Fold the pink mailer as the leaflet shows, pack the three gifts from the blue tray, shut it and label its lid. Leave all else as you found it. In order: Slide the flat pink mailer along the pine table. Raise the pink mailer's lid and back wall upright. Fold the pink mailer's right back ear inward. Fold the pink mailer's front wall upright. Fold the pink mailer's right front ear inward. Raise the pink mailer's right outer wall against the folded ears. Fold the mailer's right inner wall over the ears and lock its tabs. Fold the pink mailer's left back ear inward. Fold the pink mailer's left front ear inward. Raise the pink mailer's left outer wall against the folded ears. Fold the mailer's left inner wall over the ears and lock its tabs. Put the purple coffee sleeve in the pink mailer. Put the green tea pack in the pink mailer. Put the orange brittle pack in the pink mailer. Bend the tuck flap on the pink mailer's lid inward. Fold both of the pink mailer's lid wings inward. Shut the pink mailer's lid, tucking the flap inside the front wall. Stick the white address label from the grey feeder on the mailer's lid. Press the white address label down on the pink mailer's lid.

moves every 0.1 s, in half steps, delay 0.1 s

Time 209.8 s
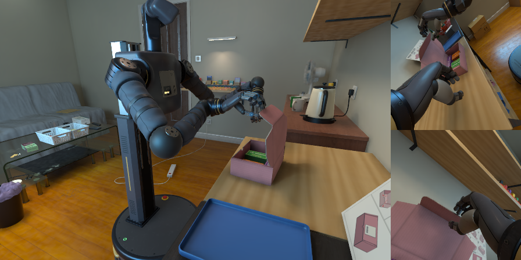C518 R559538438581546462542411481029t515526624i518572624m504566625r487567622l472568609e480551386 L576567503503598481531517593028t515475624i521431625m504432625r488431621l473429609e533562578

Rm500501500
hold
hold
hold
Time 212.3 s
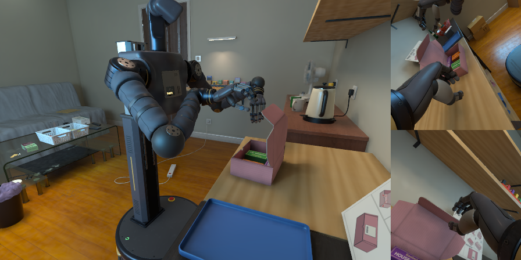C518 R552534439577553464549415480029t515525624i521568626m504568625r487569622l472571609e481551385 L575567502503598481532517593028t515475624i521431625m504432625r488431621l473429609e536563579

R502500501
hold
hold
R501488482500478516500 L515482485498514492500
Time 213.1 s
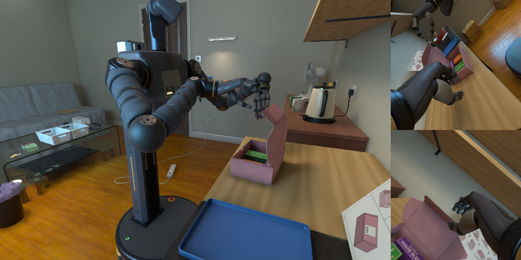C518 R553530433572567485568427500028t515525624i521568626m504568625r487569622l472571609e471540371 L582560497509597476550516585028t515475624i521431625m504432625r488431621l473429609e544559575

R492486461483444530500 L532468472490532485500
R489492455480446523500 L530472471490532485500e538474464
R486500451479448518500 L527478472490530485500e535468478
R486502455479454513500e439412486 L521486479491526488500e527470488
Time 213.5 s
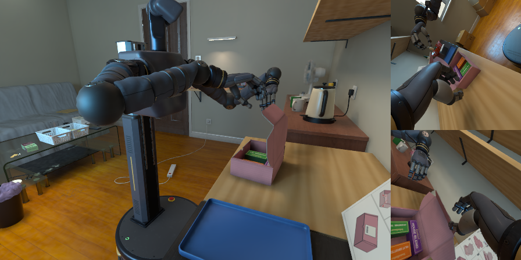C518 R551529425560580501574445538028t515525624i521568626m504568625r487569622l472571609e451518358 L589554490513593466570515569028t515475624i521431625m504432625r488431621l473429609e554555565

R488502461482462508500 L517492486491522491500e519478490
R488502464482466504500 L514494487491520492500e515482490
R488506461482466504500e475484500 L512496486491520492500e514486487
R486508460481466501500e487520499 L513498485493520492500
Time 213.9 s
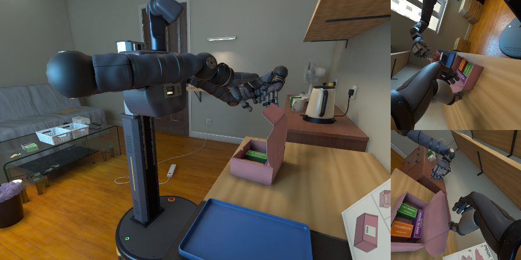C518 R548530416555583504562456565028t515525624i521568626m504568625r487569622l472571609e440504356 L593551487513590458582514556028t515475624i521431625m504432625r488431621l473429609e559549563

R484512463481464501500e494536499 L513498485492520493500
R483514461478458499500 L513498485491522492500e516486484
R485516457473450494500 L517498482487528490500e520474488
R487518458475444488500 L520496481485530489500e521470482
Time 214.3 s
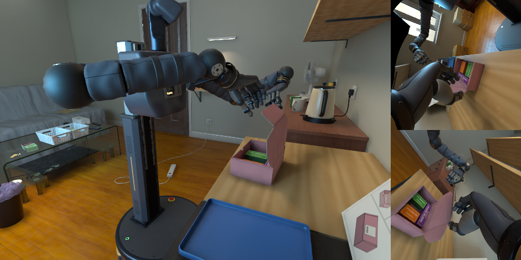C518 R545533408553584507540468586028t515525624i521568626m504568625r487569622l472571609e438509356 L595551483511586450591512540028t515475624i521431625m504432625r488431621l473429609e562547559

R492524461476442486500 L518498480485532489500e520474477
R498528462478442483500 L514500478484532491500e519476474
R504532463481442480500 L514500478484532491500e520472472
R506538464484442480500 L513500480483532493500e519472470
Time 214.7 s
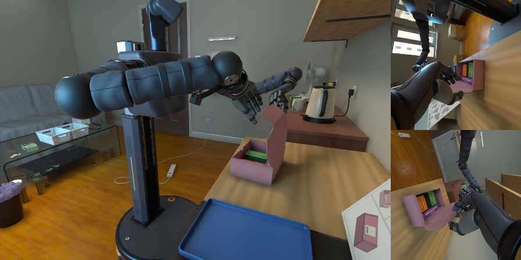C518 R544538399558580517497481598028t515525624i521568626m504568625r487569622l472571609e442514356 L599551478503579439598509516028t515475624i521431625m504432625r488431621l473429609e566541554

R509542464485442478500 L512500482483534493500e519472467
R514546462489442475500 L510502483483534493500e517472466
R519550462493442476500 L510502483484532496500e516466468
R516540472496456482500 L506502485488524498500e513472473
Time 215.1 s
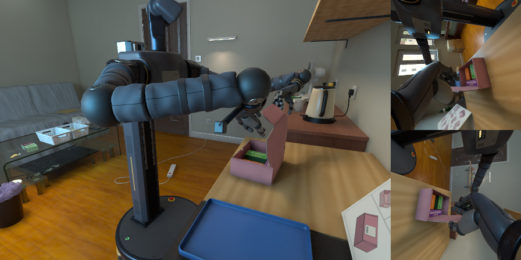C518 R546547392560571536454494589028t515525624i521568626m504568625r487569622l472571609e453520359 L601550474491571430599504491028t515475624i521431625m504432625r488431621l473429609e570535548

R507520488498478492500 L503500495495512497500e507486488
R501504498
hold
L498498499500500500500
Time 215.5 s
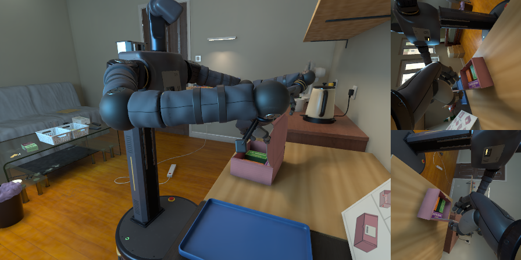C518 R548550390558568545441497581028t515525624i521568626m504568625r487569622l472571609e460522361 L601550473486569429598502482028t515475624i521431625m504432625r488431621l473429609e572531544

hold
hold
hold
R516516516 L492516477
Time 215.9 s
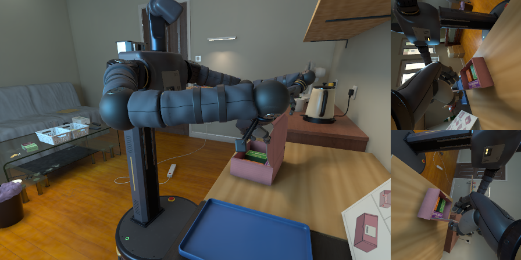C518 R548551390558568544441498581028t515525624i521568626m504568625r487569622l472571609e460522361 L601550472485569429598502482028t515475624i521431625m504432625r488431621l473429609e572531544

R536534529 L487534454
R540540534 L486542447
R534534528498502499500 L488536456
R523524524 L489524471498500499500
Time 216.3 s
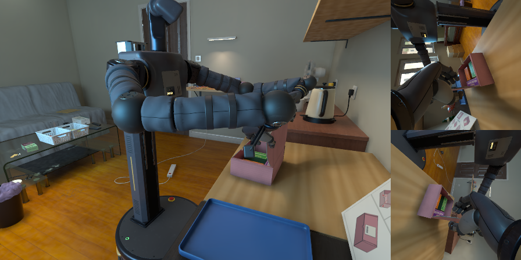C518 R554557396558568544441498581028t515525624i521568626m504568625r487569622l472571609e466525364 L599557464485569429598502482028t515475624i521431625m504432625r488431621l473429609e571534539

R513516518499504497500 L490514481498498499500
R504508514501514498500 L493508492497492496500
R499504511502526497500 L492504498497486498500
R495502513501538494500e438504479 L486500504495476497500
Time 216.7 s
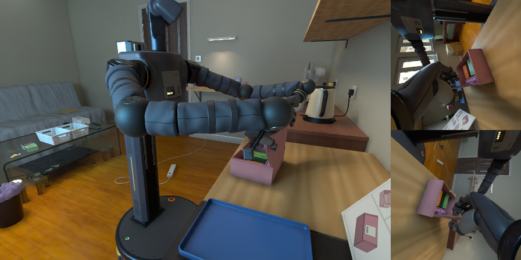C518 R557560399562568540447498585028t515525624i521568626m504568625r487569622l472571609e466527365 L598560460489568427599501486028t515475624i521431625m504432625r488431621l473429609e570537538

R493500517502546492500e425502479 L482500504494468499500
R490500517502548492500e427502482 L481500505494462499500e475524578
R490502517504546493500e436500487 L479502504493456501500e471522585
R491504516503542495500 L476504502492448502500e463520591
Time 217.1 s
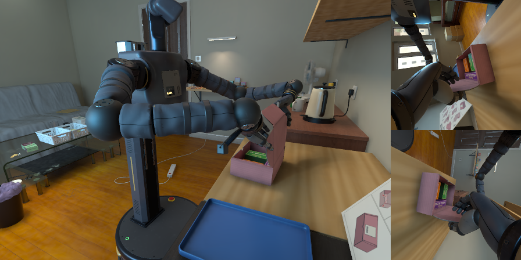C518 R556560402575564517478499598029t515525624i521568626m504568625r487569622l472571609e453528360 L595560460509565424599499511028t515475624i521431625m504432625r488431621l473429609e567542551

R491502516505540496500 L473504503491442504500
R493500517505540496500t501501500 L475502500492446502500
R496502516505540496500e477470492 L479502497494454503500l499500500
R498502515505540496500e493456492 L484502496494458503500t500498500
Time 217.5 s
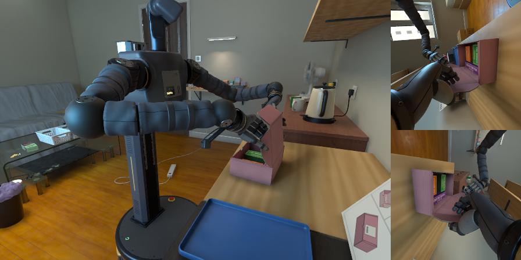C518 R555561404579561496508497600029t515524624i521568626m504568625r487569622l472571609e443526358 L591561461537561430588503548030t515477624i521431625m504432625r488431621l473429609e559545569

R498500515505534496500e498468495 L489502496494464503500t501495499m500501500
R498500515504528497500t501502500e500500500 L490500494495470502500t501490498i499503499m500502499
R501500514505526498500t501503500e499536506 L491500492496472503500t502489498
R502502513505526498500t501501500i500497500m500498500r500497500l500497500e498560512 L488500493496472503500t501490498i500503499m500502499l500501500
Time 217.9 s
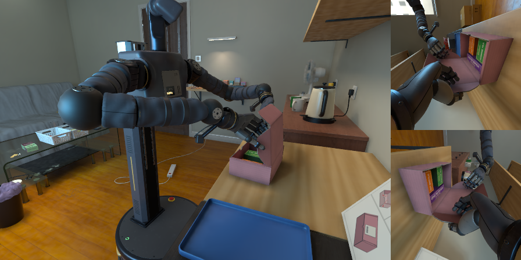C518 R555561406577560479531494595031t515523624i521568626m504568625r487569622l472571609e442521357 L589561460552560439573506569026t515474624i521433624m504433625r488431621l473429609e555544576

R500502512503520499500i500495500m500495500r500495500l500495500e500552512 L485502494496480503500t501486496i500505499m500503499r500501500
R497502514502510501500t500501500i500494500r500495500l500495500e502532508 L481502496499490502500t501484495i500506499r500502500l500501500
R494504515503502504500i500494500m500495500r500495500l500495500 L480504498503498504500i500505499m500503500
R494504515502496508500i500494500m500495500r500495500l500495500 L478504499506504506500t501489497i500504500m500503500r500502500
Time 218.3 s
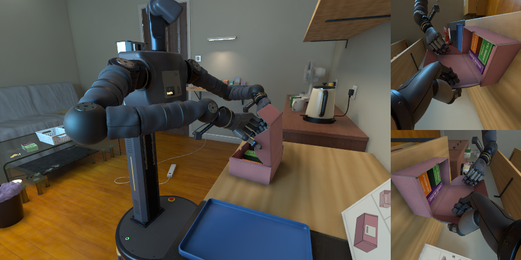C518 R554561409575560472541491591027t515521625i521563626m504564625r487564622l472566609e441530359 L586561460559560445563509577011t516464621i521439623m504436624r488432621l473430609e554544578

R497504514501498510500i500494500m500495500r500495500l500495500 L481504496509504505500t501491498i500503500m500503500l500501500
R502504513500504509500i500494500m500495500r500495500l500495500 L485502494509498505500t501492498i500503500m500503500r500502500
R506504510498510508500i500494499m500495500r500495500l500495500 L491502492508492502500t501492498i500503500m500503500
Ri500494499m500495500r500495500l500495500 L494502494t501492498i500503500m500503500l500501500
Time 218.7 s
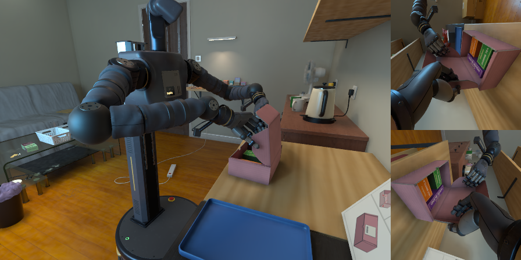C518 R553562412571565472542493591021t514520625i521556626m504558625r487557622l472559609e443530359 L583562459556564448563507578002t516458620i521443623m504440624r488434621l473430609e554544577

Ri500496500m500495500r500495500l500495500 Li500504499m500503500r500502500
Rt501505499i500499500m500497500r500495500l500495500 Lt501492497i500505498m500503499
R500500500500500500500t501510498m500500499r500495500l500495500 L500500500500500500500t501491497m501503499l500501500
Rt501514498i500498498m500500499l500497500 Lr500501500
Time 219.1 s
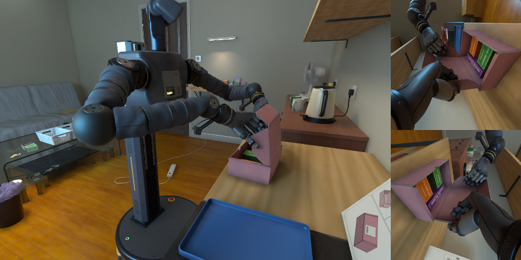C518 R553562412570565470544494590015t515522625i521551625m504552625r487551622l472553609e445531360 L582562459558565450561506579000t516457621i521444623m504443624r488436621l473431609e555544576

Rt501516497i499496498 Lr500501500
Rm500499499r501498499 Lt501490496i499505498m500503499
Rt501513497i500496499m500497499r501496498 Lr500501500l500501500
Rt501514496i500495499m500496499 Lr500501500
